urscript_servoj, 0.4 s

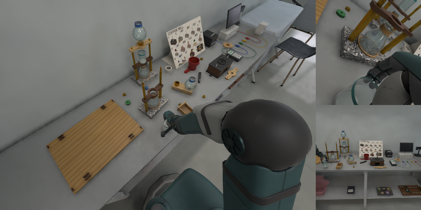R joints -66 30 130 -17 0, 240 438 82, 0 0 -100, 41 91 0, 50, tips 15 12 125, 21 77 125, 4 77 126. Torso joints 629. Base. Head 50 57. Camera -15 227 788, 35 42 -84, 77 -64 0
servoj([-1.1483, 0.5191, 2.2665, -0.2922, -0.0043])
rq_move(122)
set_thumb([0.015, 0.012, 0.125])
set_index([0.021, 0.077, 0.125])
set_middle([0.004, 0.077, 0.126])
set_torso([0.629])
set_base([0.000, 0.000, 0.0000])
set_head([0.8726, 0.9960])

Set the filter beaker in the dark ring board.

servoj([-1.1476, 0.4544, 2.2622, -0.2234, -0.0047])
rq_move(167)
set_thumb([0.017, 0.043, 0.118])
set_index([0.020, 0.056, 0.121])
set_middle([0.004, 0.065, 0.123])
set_base([0.000, 0.000, -0.0002])
